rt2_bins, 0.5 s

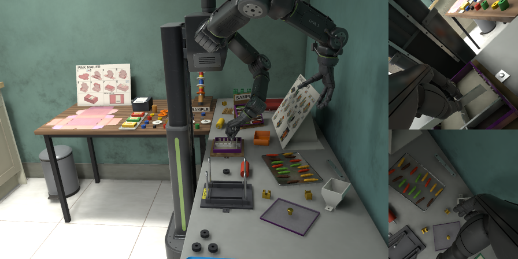R 421 -360 376, -70 -12 -71, 70 13 -71, 81, tips 13 -10 103, 18 89 104, 3 90 105, -11 90 102, -24 88 86. L 145 15 60, -12 -4 -99, 99 -2 -12, 0, tips 12 -35 104, 20 -43 105, 5 -45 105, -8 -35 47, -18 -35 42. Base. Camera 178 -1492 716, -13 92 -37, 99 12 -6

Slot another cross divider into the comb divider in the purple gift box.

0 128 128 128 128 128 128 0 128 128 128 128 128 128 128 128 128 128 128 128 128 128 128 128 129 128 128 128 128 253 128 128 128 128 128 128 128 128 128 128 128 128 128 128 128 128 128 128
